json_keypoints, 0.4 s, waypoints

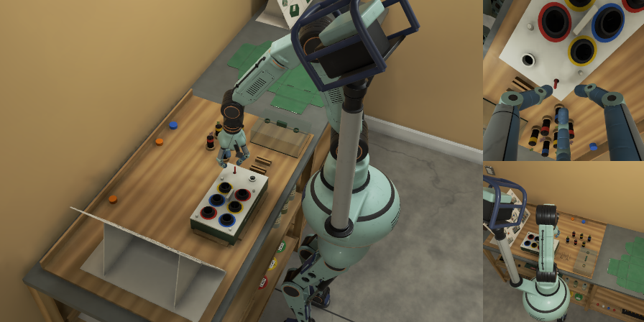R 353 112 997, 3 1 -100, 98 21 3, 40, tips 0 -28 147, 24 14 147, -24 14 147. Base. Camera -213 1238 2313, 29 -63 -72, -90 -44 2
{"arm": {"points": [349.3, 110.6, 1116.5, 323.4, 105.4, 995.6, 381.8, 118.2, 997.4], "thumb": [0.0, -27.5, 146.7], "index": [24.1, 14.2, 146.9], "middle": [-24.5, 14.1, 146.8]}, "base": [0.0, 0.0, 0.000]}

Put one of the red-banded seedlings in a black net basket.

{"arm": {"points": [461.0, 15.0, 1111.6, 433.7, 8.4, 991.1, 492.9, 21.5, 992.2], "thumb": [0.0, -28.0, 146.7], "index": [24.3, 14.1, 146.9], "middle": [-24.7, 14.1, 146.7]}, "base": [0.0, 0.2, 0.000]}
